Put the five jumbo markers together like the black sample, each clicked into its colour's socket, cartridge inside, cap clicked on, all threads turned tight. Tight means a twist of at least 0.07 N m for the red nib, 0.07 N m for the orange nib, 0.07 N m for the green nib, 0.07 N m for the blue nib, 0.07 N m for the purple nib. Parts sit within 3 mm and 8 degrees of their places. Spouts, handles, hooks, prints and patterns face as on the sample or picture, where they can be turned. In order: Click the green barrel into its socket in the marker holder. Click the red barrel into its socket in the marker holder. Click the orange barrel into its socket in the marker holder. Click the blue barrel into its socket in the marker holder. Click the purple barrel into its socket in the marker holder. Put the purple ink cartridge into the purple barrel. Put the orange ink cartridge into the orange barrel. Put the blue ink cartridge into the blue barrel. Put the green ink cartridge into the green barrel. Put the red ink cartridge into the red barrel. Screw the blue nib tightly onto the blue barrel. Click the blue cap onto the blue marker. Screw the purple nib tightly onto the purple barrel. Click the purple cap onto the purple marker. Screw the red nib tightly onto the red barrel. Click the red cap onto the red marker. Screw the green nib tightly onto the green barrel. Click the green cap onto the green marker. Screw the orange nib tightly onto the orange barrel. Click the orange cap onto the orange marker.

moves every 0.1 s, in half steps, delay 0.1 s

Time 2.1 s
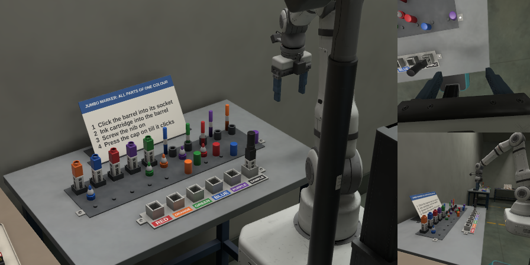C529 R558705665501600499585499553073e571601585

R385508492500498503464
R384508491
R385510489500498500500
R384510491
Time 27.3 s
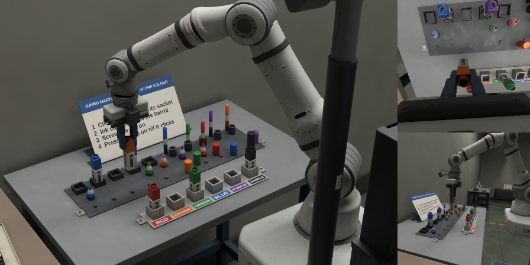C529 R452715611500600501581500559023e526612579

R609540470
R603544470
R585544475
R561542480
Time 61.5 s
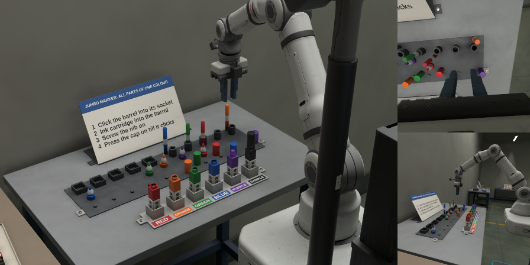C529 R521722700501600499581500558026e550625624

R500538557
R500532530
R499522513
R500512503
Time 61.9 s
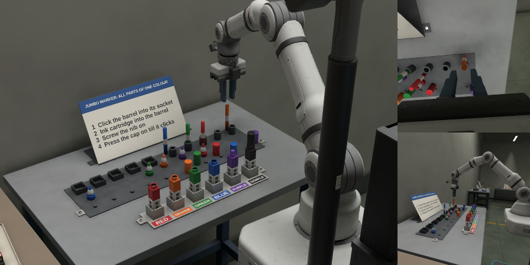C529 R521729710501600499581500558026e549632630

hold
hold
hold
hold
R500510500
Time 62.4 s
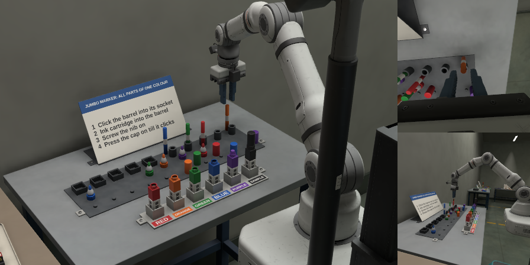C529 R521731710501600500581500558026e549633631

R500520500
R501526499
R501520499
R501512499
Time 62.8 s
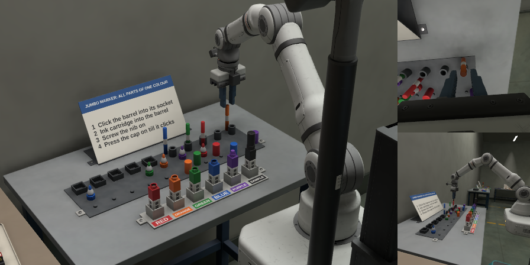C529 R521735710501600500581500558026e549634632

hold
hold
R500500500500500500484
hold
hold
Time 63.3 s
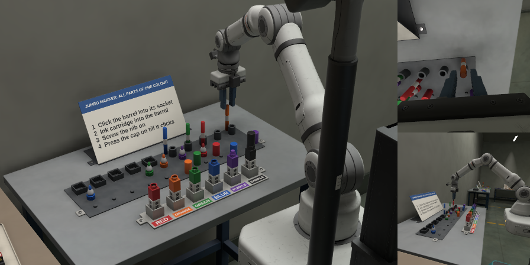C529 R521736710501600500581500558026e549634632

hold
hold
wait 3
R500472500
R500444497
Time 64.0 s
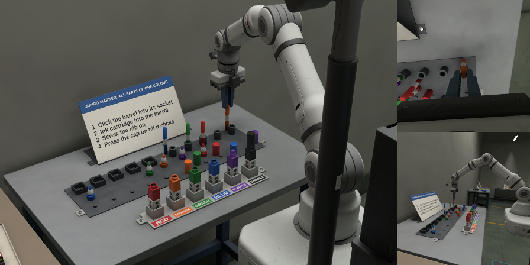C529 R521736710501600500581500558012e549634632

R494414486
R489404468
R478412442
R471430419
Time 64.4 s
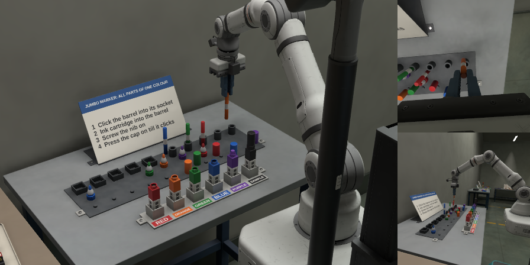C529 R520721708501600500581500558012e550628626

R463448404
R462462397
R460472393
R458480391
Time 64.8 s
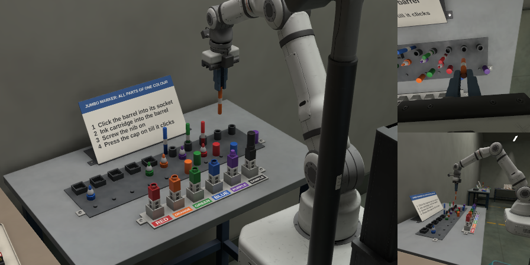C529 R512709687501600500581499558012e550614608

R458482391
R460486390
R461486391
R458486391
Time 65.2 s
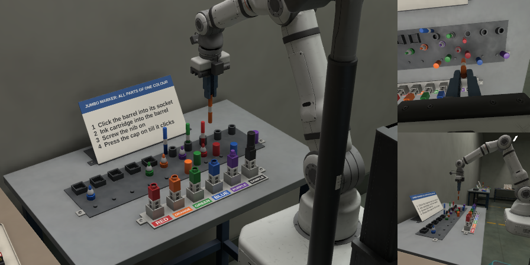C529 R504706665501600500581499558012e551606593

R458488391
R458490391
R458490391
R458490391
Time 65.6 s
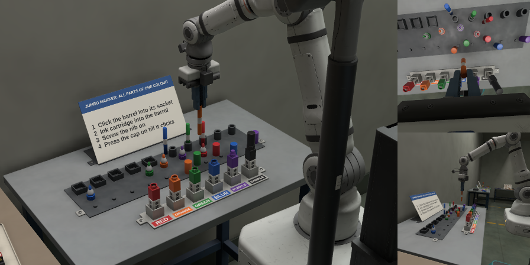C529 R495703644501600500581499558012e552602581

R460494390
R460496390
R458500391
R459504394
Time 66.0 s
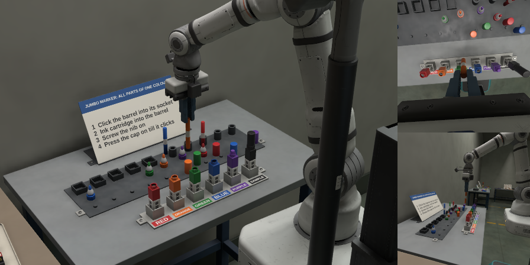C529 R488702624501600501581499558012e554600574

R465514411
R473518432
R483522460
R492518479
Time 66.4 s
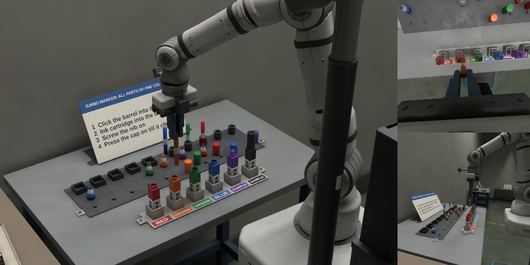C529 R481705605501600501581499558012e553600569

R497512494
hold
R500500500
hold
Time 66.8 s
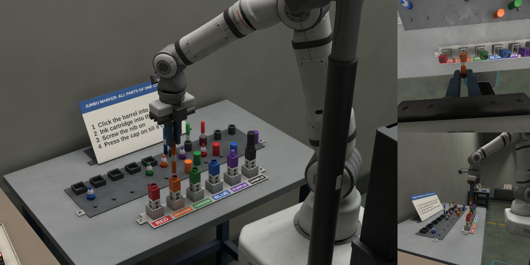C529 R480707604501600500581499558012e552600569

hold
R500508500
R500516500
R501522501
R501522501
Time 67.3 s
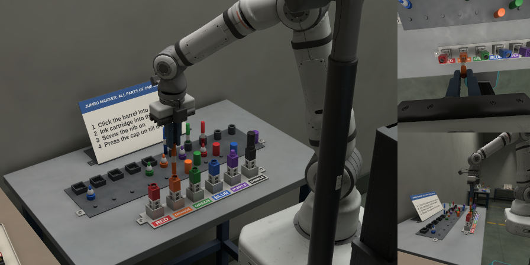C529 R480708604501600500581499558012e551600570

hold
R500506500
hold
hold
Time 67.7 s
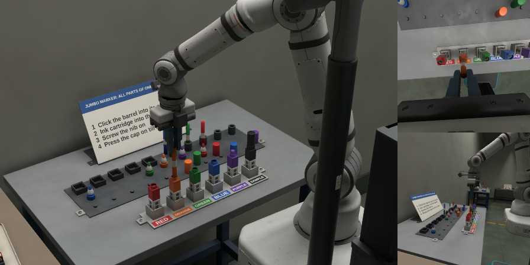C529 R480712604501600500581499558012e550601570

R499520499
R499542499
R499566499
R500572500
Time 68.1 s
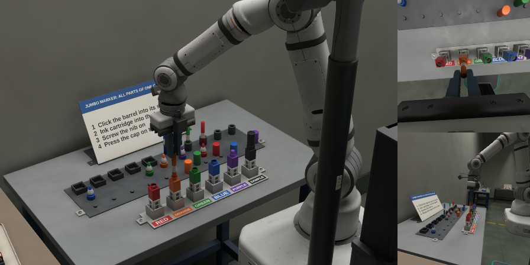C529 R480719603501600500581499558012e546602572

R500568500
R500556500
R500540500
R500524500
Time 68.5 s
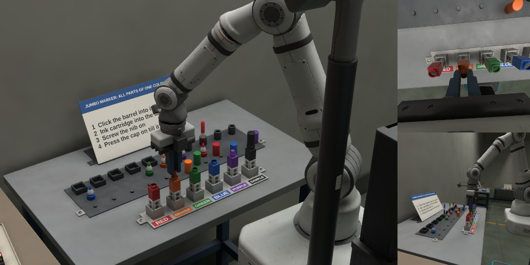C529 R480731603501600500581499558012e539605575

hold
R500502500
hold
hold
R500500500500500500514
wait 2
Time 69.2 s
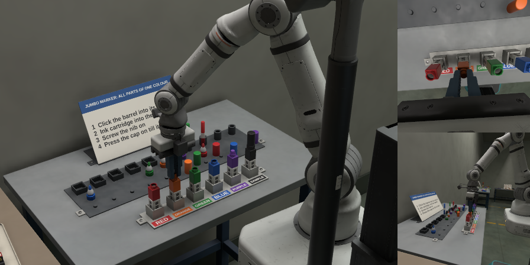C529 R480732603501600500581499558013e538606576

hold
hold
hold
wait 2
R500474500
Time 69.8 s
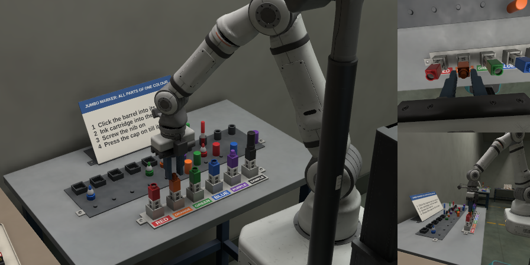C529 R480732603501600500581499558026e538606576

R499448507
R496428531
R494428560
R487446588
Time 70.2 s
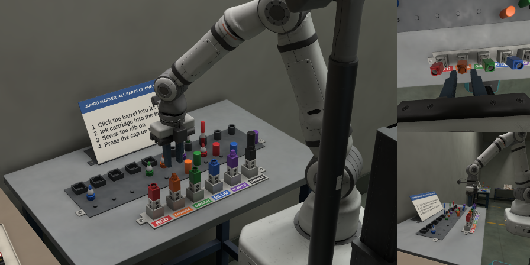C529 R479720609501600500581499558026e544603575

R486472604
R485496611
R485506614
R485512614
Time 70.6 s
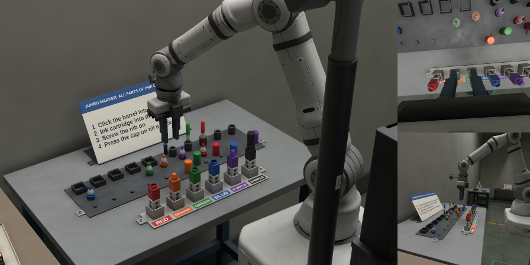C529 R476717631501600500581500558026e539607585

R485514614
R484518613
R485520611
R486526610
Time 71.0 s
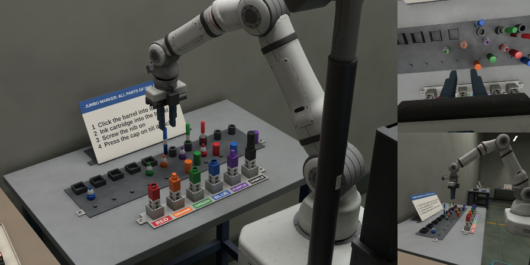C529 R474720650501600499581500558026e534613595

R486530604
R488536587
R491536563
R496532534
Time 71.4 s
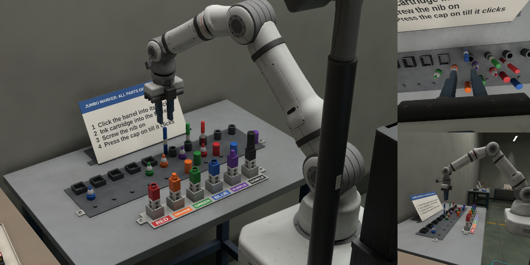C529 R471727671501600499581500558026e527626610

R498524514
R499512504
R500504500
hold
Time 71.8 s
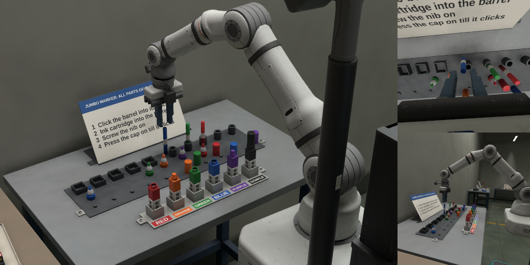C529 R471731673501600500581499558026e526628612

hold
hold
R500510500
R500520497
R500524497
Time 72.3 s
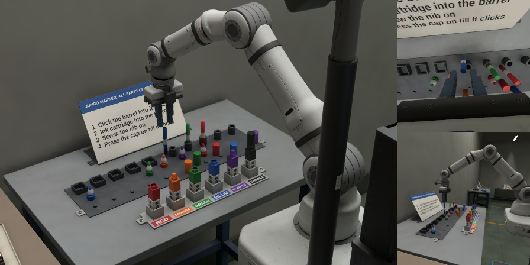C529 R471732673501600500581499558026e526629612

R500520500
R500512500
hold
hold
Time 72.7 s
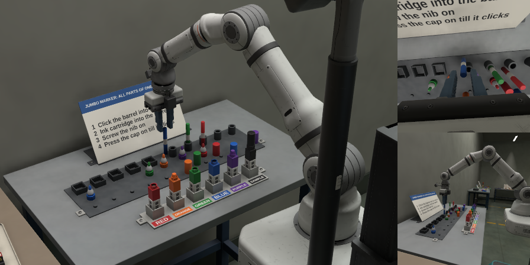C529 R471735673501600500581499558026e525630613

R501500499500500500484
hold
hold
hold
hold
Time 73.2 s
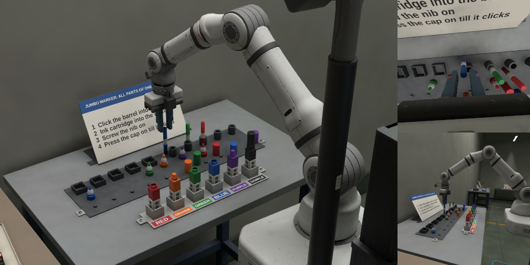C529 R471735673501600500581499558013e525630613

hold
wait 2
R500474500
R500446500
R504412496
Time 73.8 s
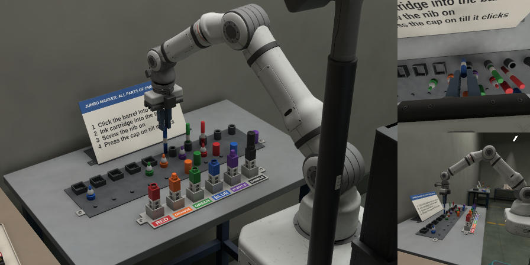C529 R471731673501600500581499558012e526628612

R509400487
R527406465
R544424440
R557442422
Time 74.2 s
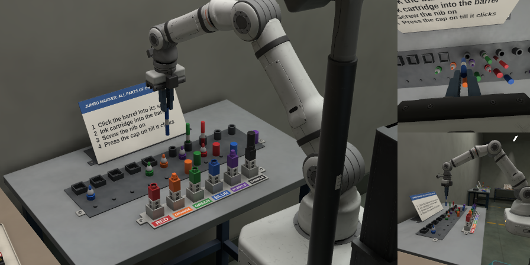C529 R474715668501600500581499558012e531621606

R563456414
R565468411
R567474409
R567478409
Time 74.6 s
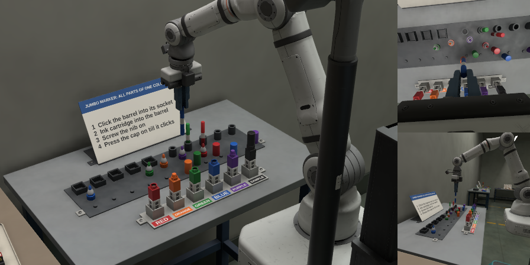C529 R488705649500600500581499558012e546606588

R565480408
R565486408
R565494411
R555506425
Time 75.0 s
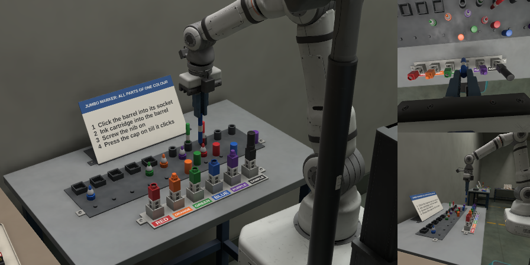C529 R501703631500600500581499558012e560599573

R541516443
R524522468
R511520485
R503512497
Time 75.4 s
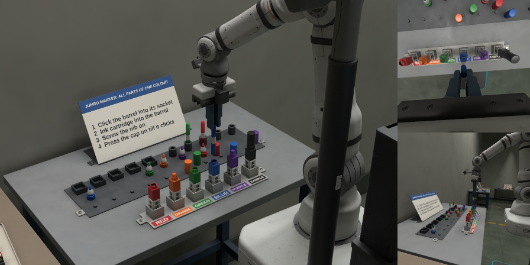C529 R507706623501600500581499558012e565598568

R500506500
hold
hold
hold
R500508500
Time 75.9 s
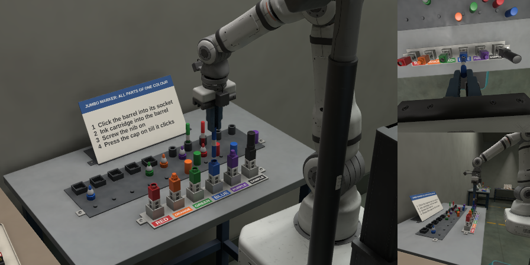C529 R507707623501600500581499558012e564598569

R500516500
R500522500
R500520500
R500514500
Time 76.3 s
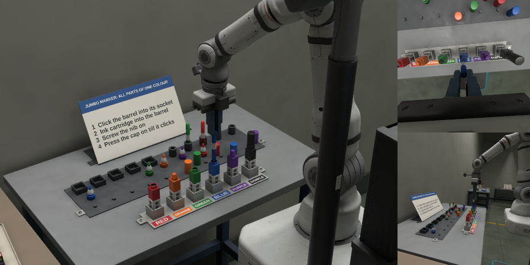C529 R507710623501600500581499558012e563598570

hold
hold
hold
R500520500
R500544500
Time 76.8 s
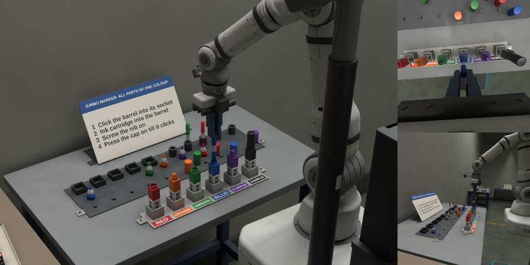C529 R507711623501600500581499558012e562598570

R500566500
R500572500
R500568500
R500556500
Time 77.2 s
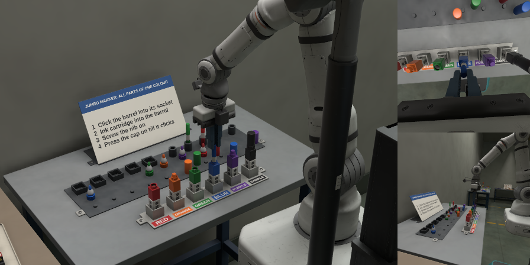C529 R507724623501600500581499558012e555601578

R500538500
R500524500
R500510500
hold
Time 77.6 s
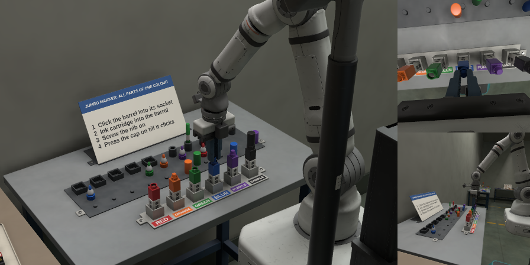C529 R507731623501600500581499558012e552602581

hold
R500500500500500500514
hold
hold
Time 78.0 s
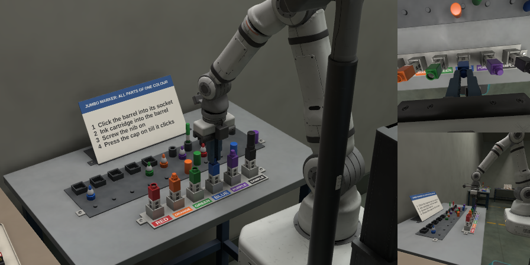C529 R507732623501600500581499558015e552602581

hold
hold
hold
hold
